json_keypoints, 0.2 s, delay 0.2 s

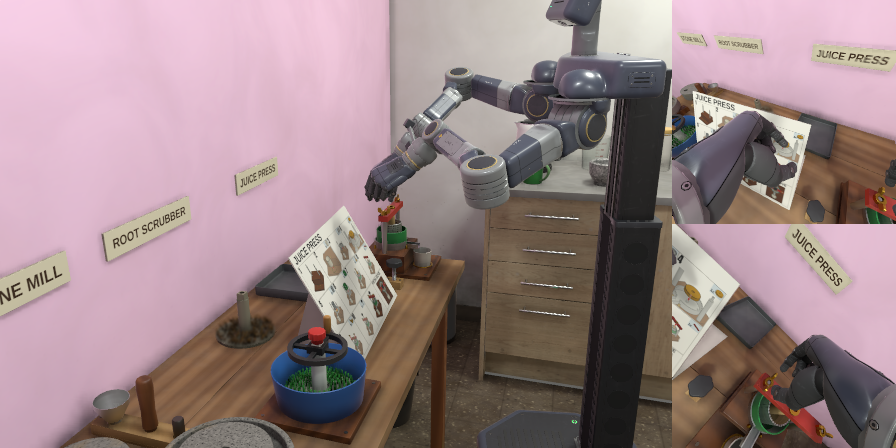R 549 -110 249, 0 0 -100, 100 -1 0, 13, tips 15 27 125, 15 67 126, 7 44 74, -10 40 66, -22 39 60. L 550 74 304, 29 -46 -84, -85 -53 0, 15, tips 15 -26 125, 15 -68 126, 6 -44 74, -10 -40 66, -21 -39 60. Base. Camera 400 1637 725, 16 -94 -30, -99 -16 -4
{"right": {"points": [549.8, -109.9, 369.0, 533.0, -109.7, 249.0, 565.7, -110.0, 248.9], "thumb": [15.2, 27.5, 124.7], "index": [14.8, 66.9, 125.7], "middle": [6.6, 43.5, 73.7], "ring": [-9.7, 40.0, 65.9], "little": [-21.5, 38.6, 59.6]}, "left": {"points": [515.9, 129.9, 404.8, 535.4, 65.0, 304.3, 565.1, 83.5, 304.2], "thumb": [14.9, -25.8, 124.6], "index": [15.0, -68.1, 125.8], "middle": [6.3, -43.5, 74.0], "ring": [-9.6, -40.2, 66.0], "little": [-21.0, -38.9, 59.6]}, "base": [0.0, 0.0, 0.000]}

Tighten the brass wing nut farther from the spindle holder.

{"right": {"points": [546.0, -127.4, 379.0, 531.6, -130.4, 258.9, 561.2, -124.5, 259.0], "thumb": [15.2, 28.6, 124.7], "index": [15.2, 64.1, 125.2], "middle": [6.4, 43.7, 73.7], "ring": [-9.8, 40.0, 65.8], "little": [-21.1, 39.1, 59.3]}, "left": {"points": [515.8, 129.9, 405.0, 535.3, 64.9, 304.4, 565.2, 83.6, 304.3], "thumb": [15.0, -25.0, 124.5], "index": [14.8, -68.3, 125.7], "middle": [6.2, -43.7, 73.4], "ring": [-9.7, -40.9, 65.1], "little": [-20.7, -38.8, 59.7]}, "base": [0.0, 0.1, 0.000]}
